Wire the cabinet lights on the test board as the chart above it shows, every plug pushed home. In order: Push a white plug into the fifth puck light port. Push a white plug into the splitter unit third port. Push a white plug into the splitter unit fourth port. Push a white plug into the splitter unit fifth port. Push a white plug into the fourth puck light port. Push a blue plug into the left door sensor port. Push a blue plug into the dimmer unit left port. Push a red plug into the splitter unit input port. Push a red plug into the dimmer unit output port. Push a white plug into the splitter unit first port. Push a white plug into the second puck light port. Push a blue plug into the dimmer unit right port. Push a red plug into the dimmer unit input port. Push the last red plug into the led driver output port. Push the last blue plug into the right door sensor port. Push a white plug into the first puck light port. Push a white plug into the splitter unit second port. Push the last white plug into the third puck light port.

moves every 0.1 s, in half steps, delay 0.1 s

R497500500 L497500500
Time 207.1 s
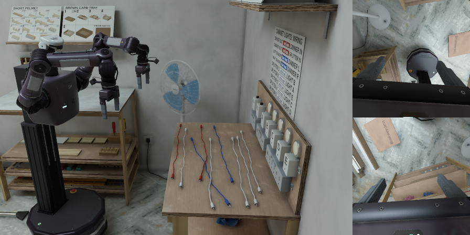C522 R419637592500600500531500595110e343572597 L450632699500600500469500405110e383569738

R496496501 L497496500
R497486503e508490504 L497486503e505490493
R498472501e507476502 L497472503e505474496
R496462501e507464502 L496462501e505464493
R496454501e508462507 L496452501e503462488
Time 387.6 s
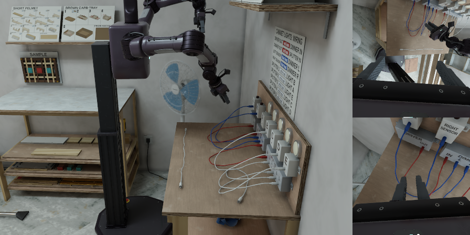C522 R566644649548584526548500413019e513550566 L541563725508587451495451413110e461518774

R397546531501446502500
R400556529501446502500
R400560529500448500500e501546494
R402562528500448500500e499554498
R402564528500448500500e500560503
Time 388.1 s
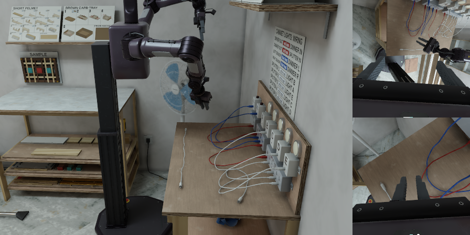C522 R538657658529584546585499447019e511558562 L541563725508587451496451413110e461518774

R403564526500448500500e503558513
R412564524500452500500e504556517
R438562519501466502500e500556516
R466562512501482502500
R486552508
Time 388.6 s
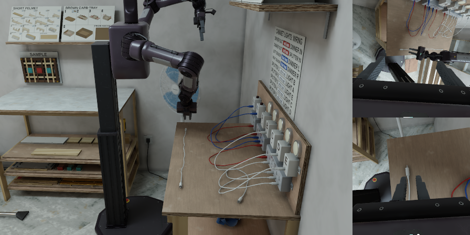C522 R514675666506584554599500489019e512574565 L541563725508587451495451413110e461518774

R495538504
R497520500
hold
hold
hold
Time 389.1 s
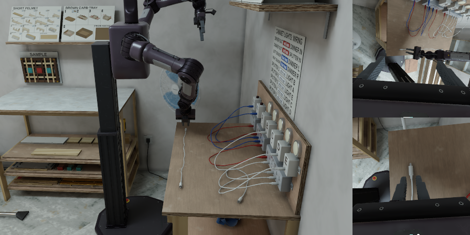C522 R513684667504584554600500491019e512580569 L541563725508587451496451413110e461518774

R501520514
R504542527
R501544530
R500536523
R500526516
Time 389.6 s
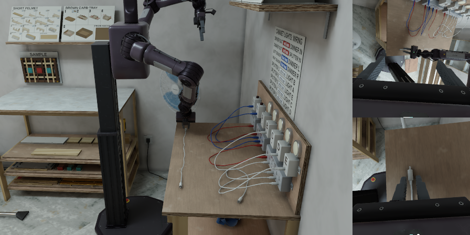C522 R513691672504584554600500491019e513585575 L541563725508587451496451413110e461518774

R499518511
R498510504
hold
hold
hold
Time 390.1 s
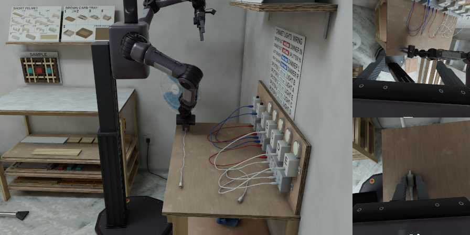C522 R514696675505584555600500491019e512589579 L541563725508587451495451413110e461518774

R499502498500500500481
hold
hold
hold
hold
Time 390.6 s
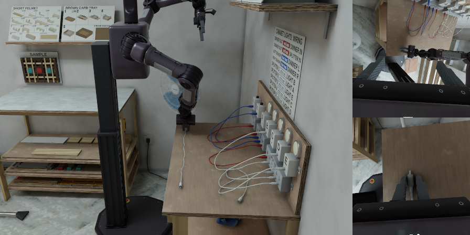C522 R514696675505584555600500491016e512589579 L541563725508587451496451413110e461518774

hold
hold
hold
R496488495
R497462490
R503432482500504500500
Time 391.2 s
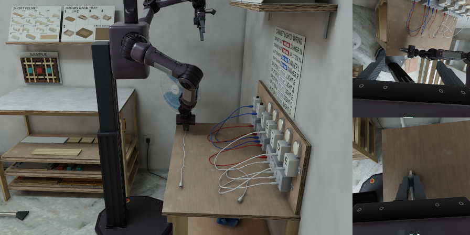C522 R513695675504584554600500491011e513588578 L541563725508587451496451413110e461518774

R507410477500514500500
R516396472500526500500e497440451
R529388466500538500500
R546394458500546500500
R563410444500550500500
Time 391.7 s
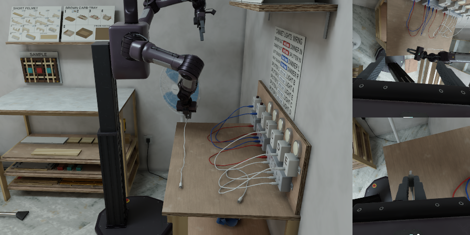C522 R518670668515584553596500472011e511574565 L541563725508587451495451413110e461518774

R579428432500550500500
R588444424500548500500
R590454420500548500500
R592458416499548498500e480470472
R592462416499548498500
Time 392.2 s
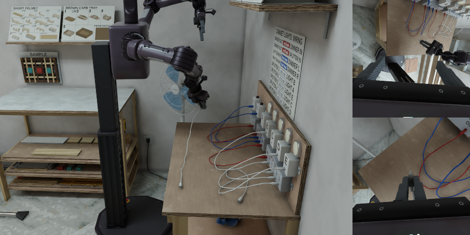C522 R540651650537584540573501432011e503564552 L541563725508587451496451413110e461518774

R592466416500548500500
R592474416500548500500
R593484415500546500500
R594492412498546501500
R594496412499548498500e517498517
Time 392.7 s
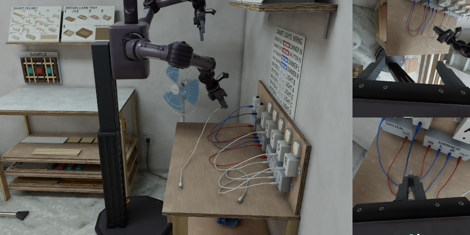C522 R566643626551584520535501406011e500559548 L541563725508587451496451413110e461518774

R590504418499546498500e526498526
R588514422499546498500
R574528438500536500500
R548548467500518500500
R527554489
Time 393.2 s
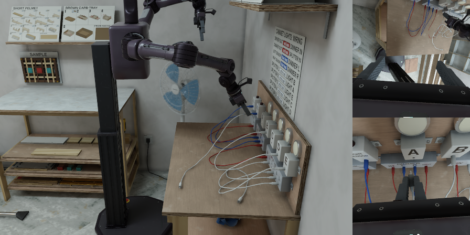C522 R591646605554584497494501400011e506561554 L541563725508587451496451413110e461518774

R515546496
R506528498
R500512500
hold
hold
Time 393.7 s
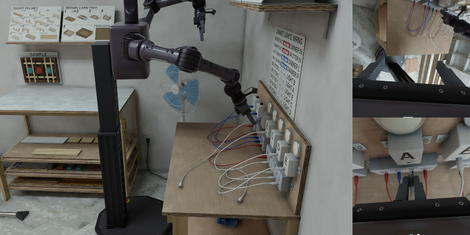C522 R597657603554584496491500400011e508566558 L541563725508587451495451413110e460518774

hold
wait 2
R497498503
hold
R497498500
hold
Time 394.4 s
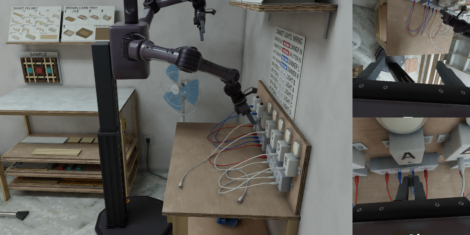C522 R597657603554584496492500400011e509566559 L541563725508587451496451413110e460518774

hold
R512498498
R524498498
R522498498
R516498497
R513498497
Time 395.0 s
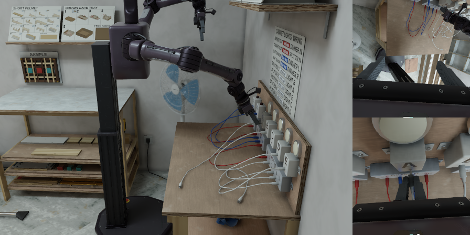C522 R601657603554584496492500400011e510566561 L541563725508587451496451413110e460518774

R515496496
R519496495
R525496496
hold
hold
